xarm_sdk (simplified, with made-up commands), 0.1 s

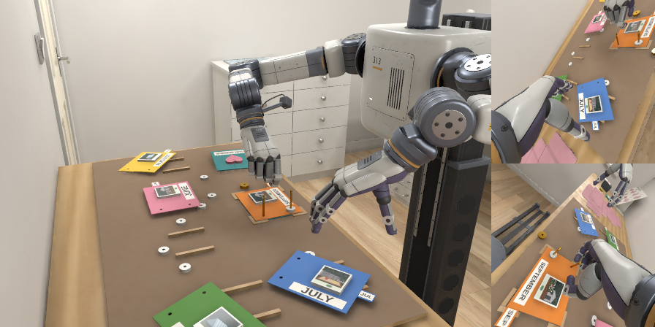R 455 15 76, 0 0 -100, -1 100 0, 19, tips 17 23 106, 17 71 108, 6 43 74, -10 40 66, -21 39 59. L 440 350 147, 1 0 -100, -83 56 0, 96, tips 15 12 123, 21 -106 124, 4 -106 125, -13 -107 122, -28 -104 102. Base. Camera 815 876 518, -31 -87 -39, -94 34 -2
right.set_servo_cartesian([455.2, 14.9, 75.9, 179.8, 0.0, -179.6])
right.set_gripper_position(169)
right.move_thumb(16.8, 23.1, 106.2)
right.move_index(17.0, 71.0, 107.8)
right.move_middle(6.2, 43.4, 74.3)
right.move_ring(-9.5, 39.7, 66.0)
right.move_little(-21.2, 39.0, 59.3)
left.set_servo_cartesian([439.9, 349.5, 147.3, -179.8, 0.2, -124.0])
left.set_gripper_position(850)
left.move_thumb(15.1, 12.0, 123.1)
left.move_index(21.1, -105.7, 124.2)
left.move_middle(4.0, -106.2, 125.3)
left.move_ring(-12.5, -106.9, 121.5)
left.move_little(-28.1, -104.4, 102.2)
base.move(0.0, 0.0, 0.0)

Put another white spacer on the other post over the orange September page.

right.set_servo_cartesian([491.7, -20.3, 72.6, 179.9, -0.1, -179.6])
right.set_gripper_position(165)
right.move_index(17.0, 70.7, 107.1)
right.move_middle(6.2, 43.4, 74.5)
right.move_ring(-9.6, 40.2, 65.6)
right.move_little(-21.0, 39.0, 59.3)
left.set_servo_cartesian([440.0, 349.4, 147.3, -179.8, 0.2, -124.0])
base.move(0.0, 0.1, 0.0)
